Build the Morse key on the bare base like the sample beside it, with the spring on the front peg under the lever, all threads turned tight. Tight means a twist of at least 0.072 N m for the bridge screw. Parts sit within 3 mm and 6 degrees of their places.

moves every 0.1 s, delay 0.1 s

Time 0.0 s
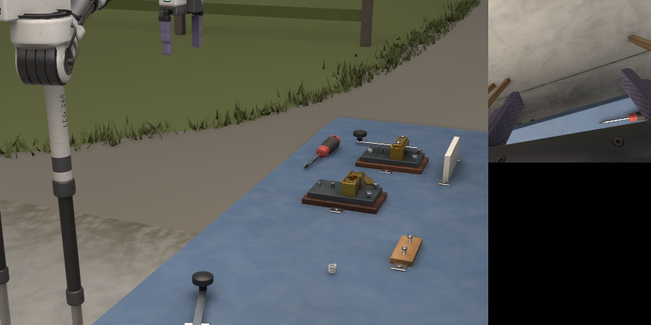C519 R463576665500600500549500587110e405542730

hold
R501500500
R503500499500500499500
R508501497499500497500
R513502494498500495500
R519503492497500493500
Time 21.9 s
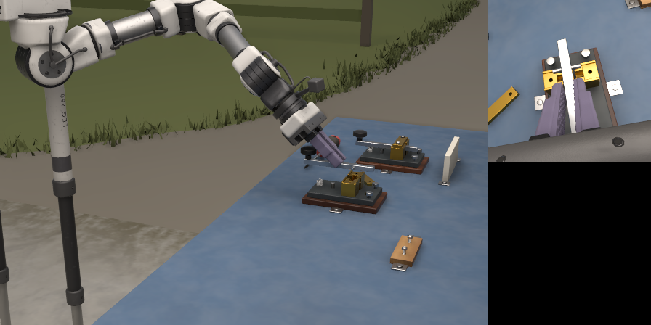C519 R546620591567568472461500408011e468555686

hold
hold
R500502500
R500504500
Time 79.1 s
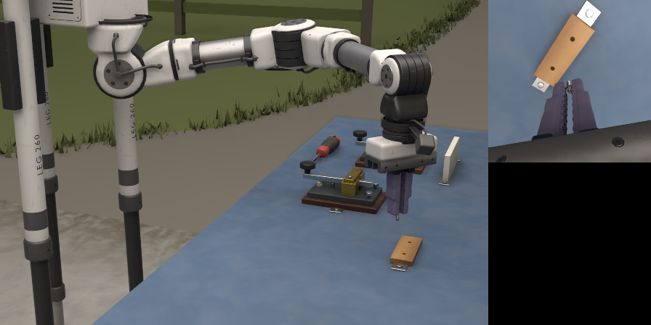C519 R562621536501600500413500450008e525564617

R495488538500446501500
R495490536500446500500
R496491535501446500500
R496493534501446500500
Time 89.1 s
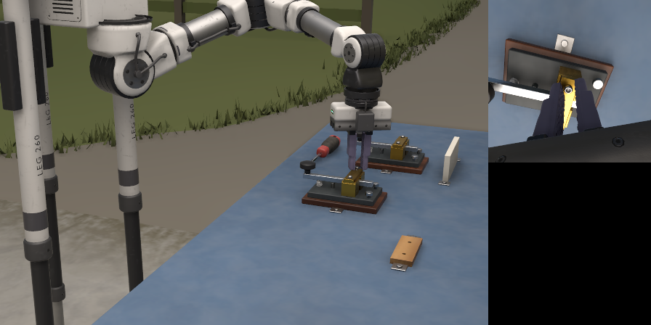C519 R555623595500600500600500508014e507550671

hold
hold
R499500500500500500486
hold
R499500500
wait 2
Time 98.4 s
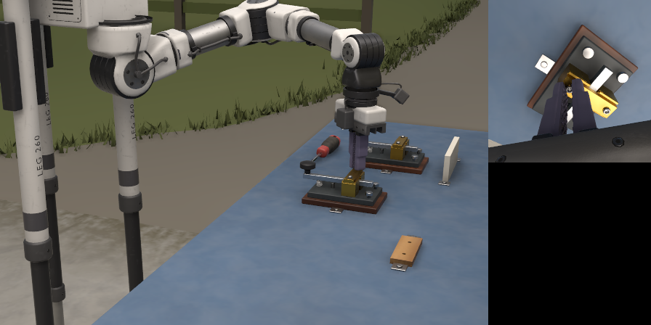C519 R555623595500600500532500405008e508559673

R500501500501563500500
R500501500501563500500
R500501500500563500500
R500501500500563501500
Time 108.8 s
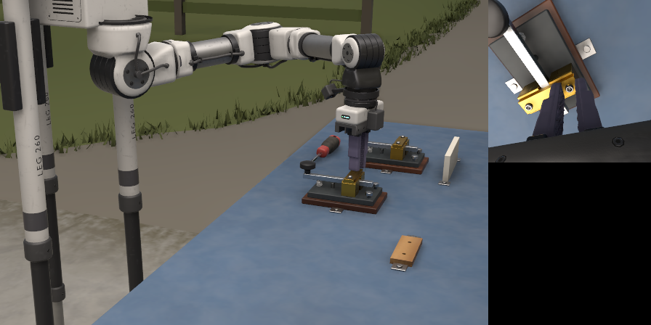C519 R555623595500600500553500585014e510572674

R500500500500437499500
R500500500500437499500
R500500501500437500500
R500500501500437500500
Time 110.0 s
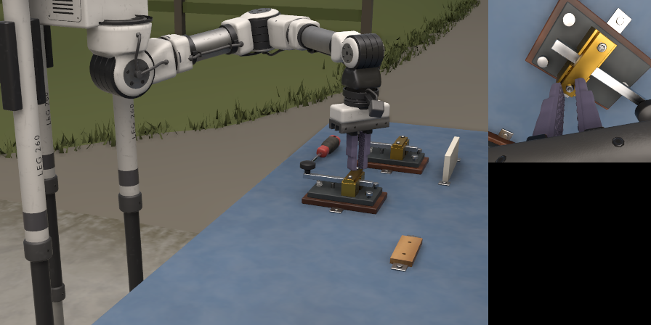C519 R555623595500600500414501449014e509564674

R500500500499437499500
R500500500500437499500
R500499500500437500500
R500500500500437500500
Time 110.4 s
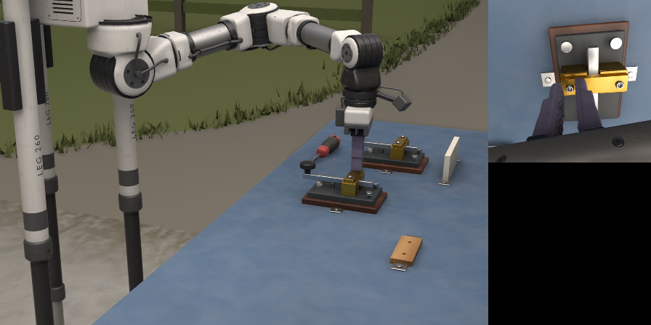C519 R555623595501600500486500401014e509561674

R500500501500437500500
R500500500499437500500e499492498
R500499500499437500500
R500500500500437500500
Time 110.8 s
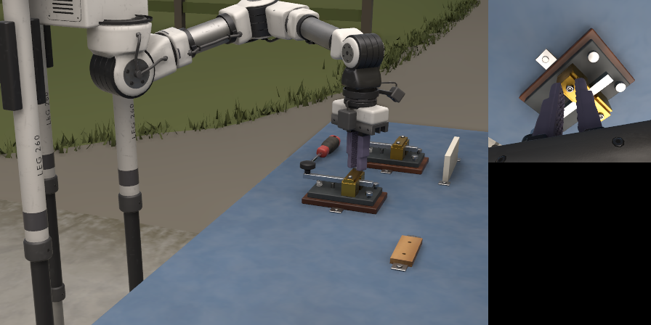C519 R555623595500600500560500420014e508556673

R500500500500437500500
R500500500500441499500
R500500500500462500500
R500500500500485500500
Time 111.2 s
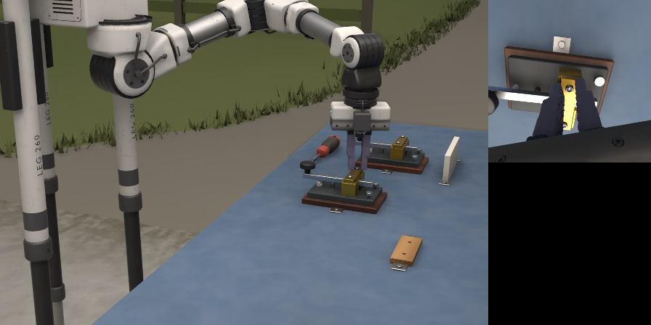C519 R555623595500600500600500506014e507551672

hold
R500500500500500500500
R500499500500500500486
hold
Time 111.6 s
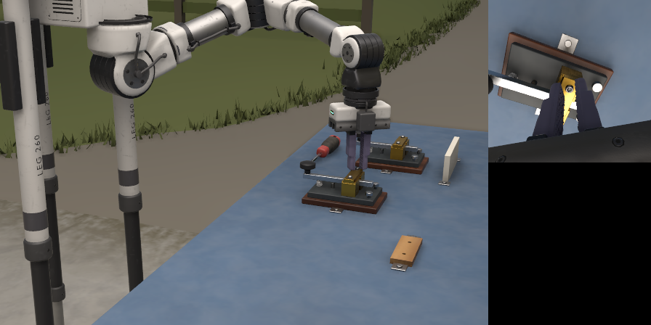C519 R555623595500600500598500519014e507550671

hold
hold
hold
hold
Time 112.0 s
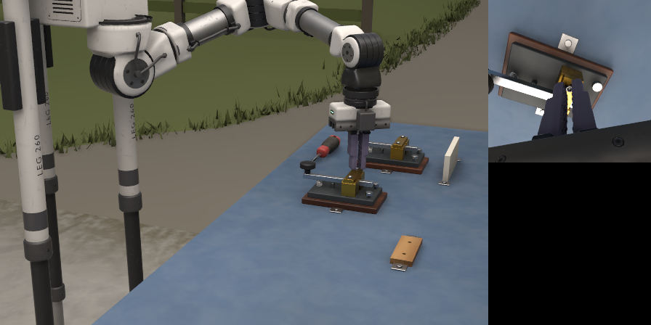C519 R555623595500600500598500519007e507550671

R500500500500504500500
R501500500500525500500e502509502
R501501500500547500500
R501501500500560500500
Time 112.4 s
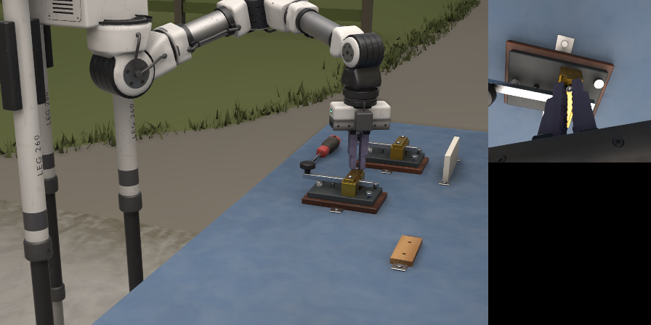C519 R555623595500600500600500497008e507551671

R501501500500563500500
R500501500500563500500
R500501500500562500500
R500501500500563500500
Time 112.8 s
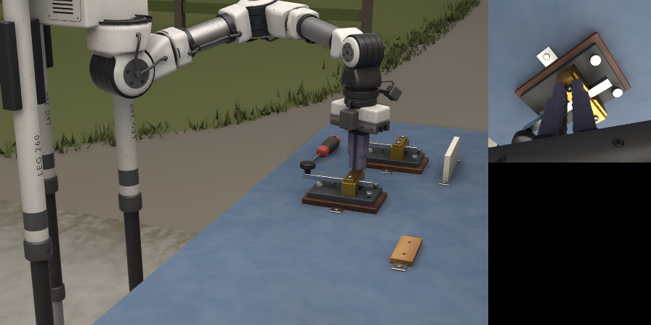C519 R555623595500600500561500421008e508556673

R500501500500563500500e503514501
R500501500501563500500
R500501500501563500500
R500501500500563501500
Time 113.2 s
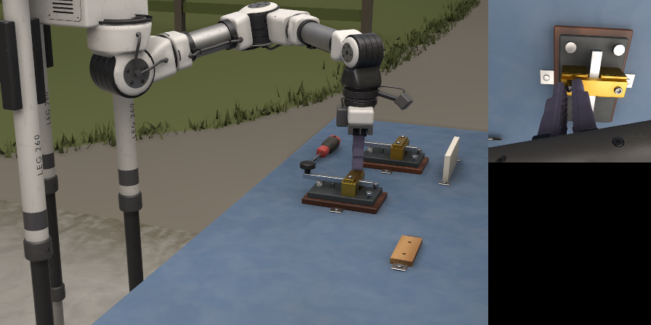C519 R555623595501600500477500403008e509561673

R500501500500563501500
R500501500500563500500
R500501500500563500500
R500501500501562500500e502512500
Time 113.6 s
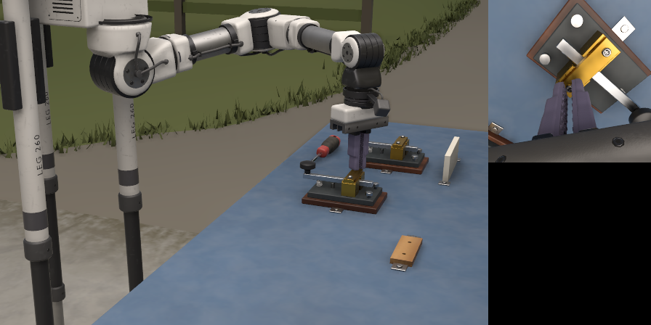C519 R555623595500600500410500457008e509565674

R500501500501562500500
R500501500500563500500
R500501500500563501500
R500501501501563501500
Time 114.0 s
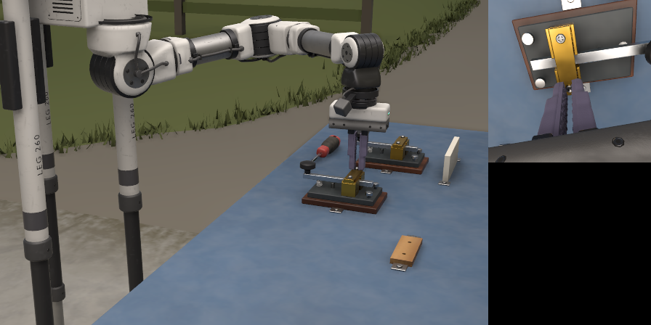C519 R555623595500600500410501543008e510568674

R500501501501563500500
R500501501500563500500
R500501500500563500500
R500501500500563500500
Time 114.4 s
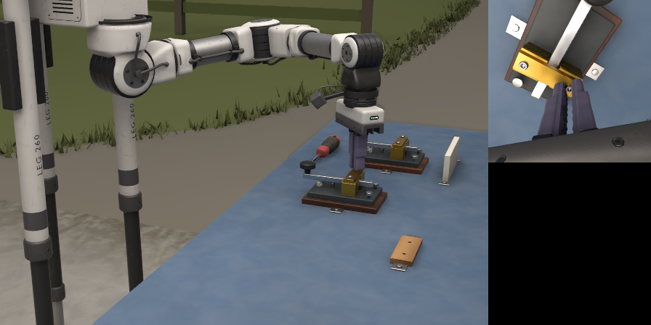C519 R555623595500600500466500594008e510570674

R500501500501563500500
R500501500501563500500
R501501500501559501500e502507498
R500501500500538501500
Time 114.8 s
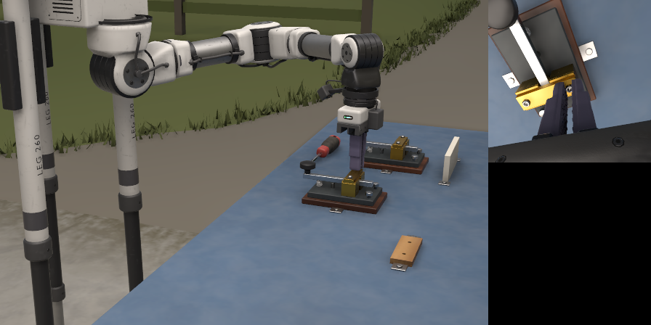C519 R555623595501600500551500586008e510572674

R500501500500516500500
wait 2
R500501500500499500510
R500501500500499500507
hold
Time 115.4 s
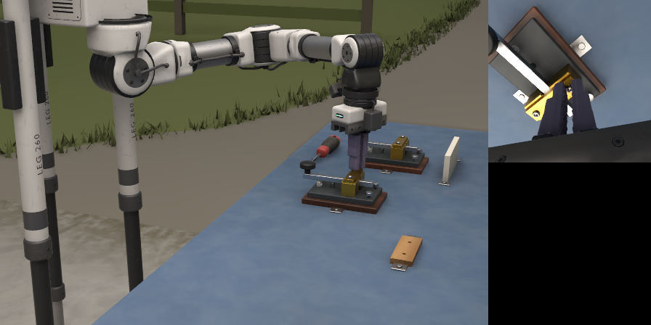C519 R555623595500600500577500563008e510573674

hold
hold
hold
R500500500500496500500
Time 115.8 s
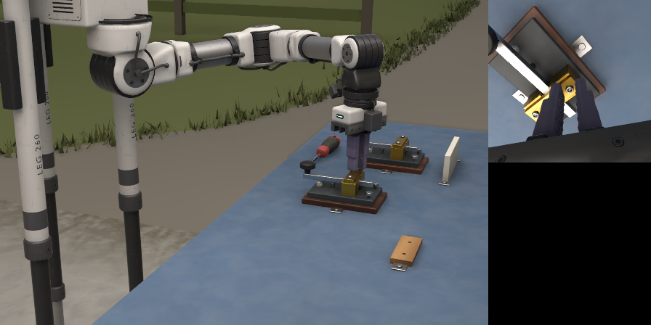C519 R555623595500600500577500564015e510574674

R500499500500476500500
R500498500500454500500
R500499500500442500500
R500500500500439500500
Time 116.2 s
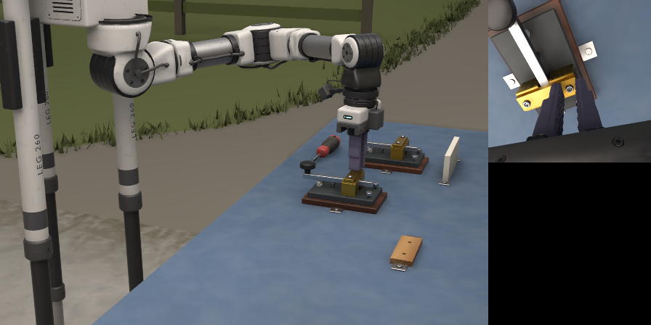C519 R555623595500600500544500590015e510573674

R500500500500438500500
R500500500500438499500
R500500500500438499500
R500500500499438500500
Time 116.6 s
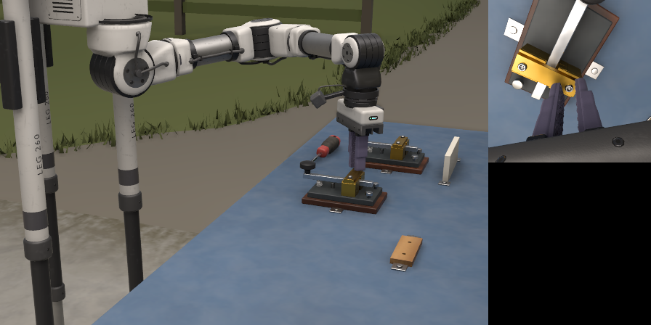C519 R555623595500600501459500591015e510570674

R501500500499438500500
R501500500500438500500
R500500499500438500500e500496499
R500500499500438499500
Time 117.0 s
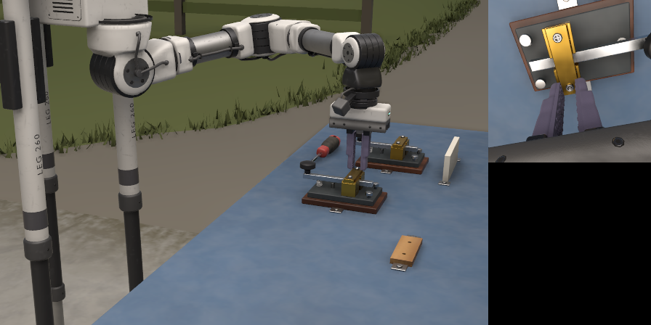C519 R555623595500600500404500527015e510568674

R500500500500438499500
R500500500500442500500
R500500500499463500500
R500500500500485500500
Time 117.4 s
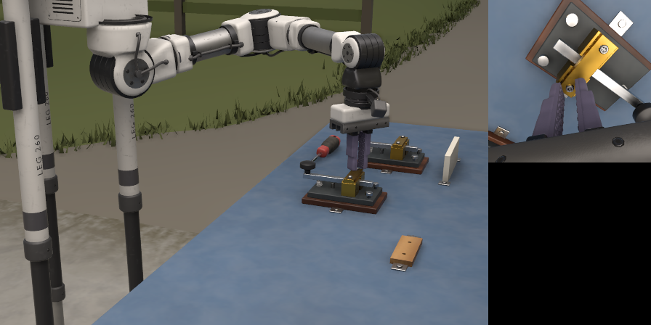C519 R555623595500600500415500448015e510565674

hold
R500500500500500500500
R500500500500500500486
hold
hold
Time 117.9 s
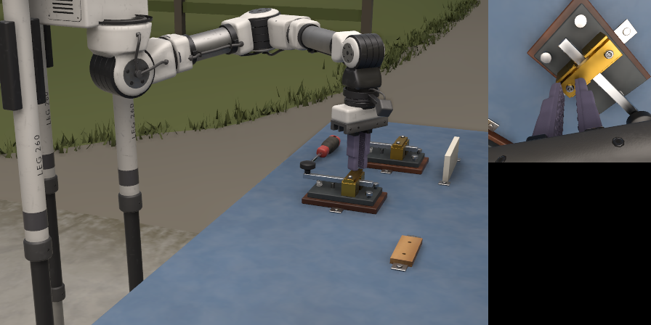C519 R555623595500600500418500443015e509565674

hold
R500500500500504500500
R500500500500523500500
R500500500500545500500
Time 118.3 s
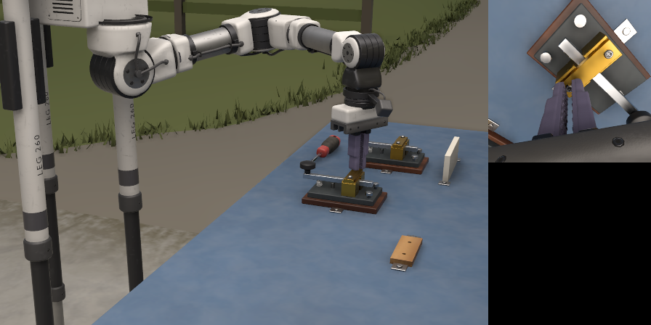C519 R555623595500600500418500443007e509565674

R500500500500556500500
R500500500500558500500
R500500500500559500500
R500500500500559501500e502510499
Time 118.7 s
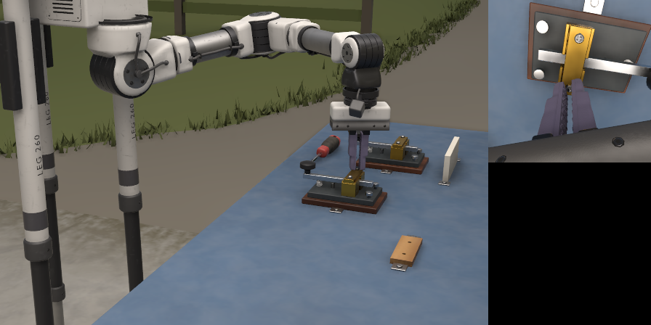C519 R555623595500600500401500511007e510567674

R500500500500559501500
R500500500500559500500
R500500500500559500500
R500500500500559500500
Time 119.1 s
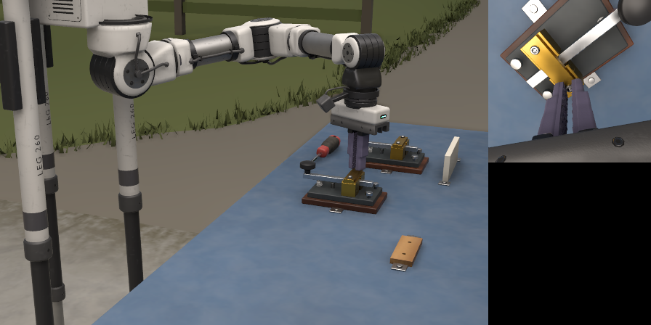C519 R555623595500600500434500575007e510570674

R500500500500559500500
R500500500500559500500
R500500500500559500500
R500500500500555500500
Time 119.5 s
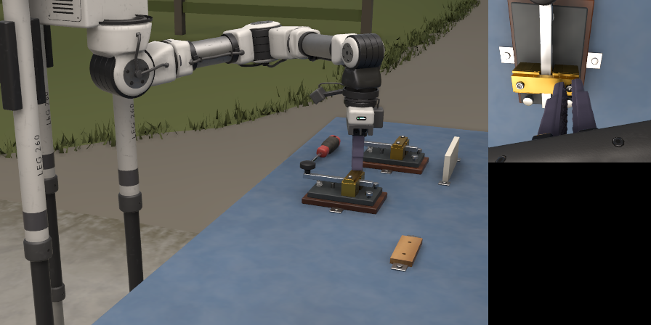C519 R555623595500600500521500598008e510572674

R499500500500536500500
hold
hold
hold
